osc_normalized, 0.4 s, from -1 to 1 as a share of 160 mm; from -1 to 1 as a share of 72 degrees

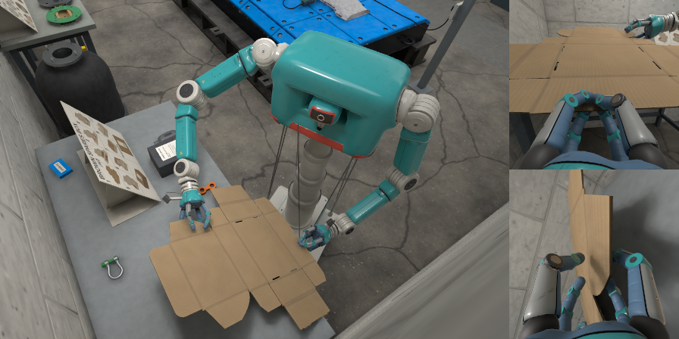R 622 -180 960, 68 69 -23, -40 9 -91, 43, tips 0 -27 123, 30 0 123, 0 29 123, -28 0 123. L 414 129 810, 85 -52 12, -44 -56 70, 0, tips 0 5 122, 8 0 123, 0 -9 122, -9 0 123. Base. Camera 965 198 1953, -53 -28 -80, -52 85 5

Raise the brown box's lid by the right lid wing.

[0.000, 0.000, 0.000, 0.000, 0.000, 0.000, 0.55, 0.000, 0.035, 0.000, -0.027, 0.000, 0.000, 0.000, -0.034, 0.000, 0.034, 0.000, 0.000, 0.000, 0.000, 0.000, 0.000, 0.000, 0.000, 1.00, 0.000, 0.000, 0.000, 0.000, 0.000, 0.000, 0.000, 0.000, 0.000, 0.000, 0.000, 0.000, 0.000, 0.000, 0.000]
